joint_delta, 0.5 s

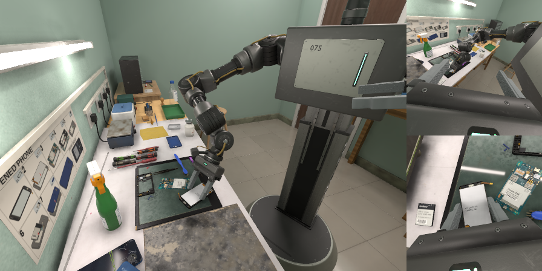R joints 63 35 -91 104 -55 -58 -36, 567 -210 25, 59 -3 -81, -5 -100 0, 60. L joints 49 54 -21 140 -53 18 -85, 379 124 408, 6 -96 -26, -100 -7 3, 110. Torso joints 739. Camera 897 156 521, -62 -62 -48, -71 71 0

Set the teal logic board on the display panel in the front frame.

R504499507505477500519506
